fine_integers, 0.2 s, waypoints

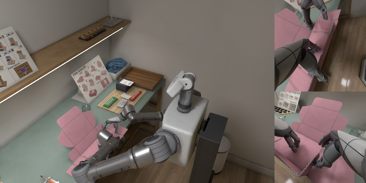R 590 -106 872, 0 44 -90, 98 18 8, 64, tips 12 10 134, 25 91 136, 7 90 136, -11 91 132. L 522 44 851, -17 16 -97, -73 64 23, 104, tips 9 10 133, 25 -113 135, 6 -112 133, -12 -114 131. Base. Camera -159 971 2171, 36 -73 -58, -89 -46 2
59025,-10644,87231,-17747,-21812,-4960,6440,1191,995,13414,2505,9062,13558,659,9050,13567,-1128,9111,13155,52195,4438,85061,12471,-27642,-3279,10370,883,969,13277,2515,-11251,13484,594,-11181,13328,-1152,-11366,13132,0,0,0

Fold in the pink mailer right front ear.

57617,-6275,87105,-17809,-21824,-5005,6304,1181,1122,13444,2477,9042,13547,657,9064,13570,-1133,9077,13154,51969,4643,84668,12360,-27440,-3602,10370,886,955,13279,2481,-11296,13461,272,-11748,13279,-1155,-11367,13134,8,11,7
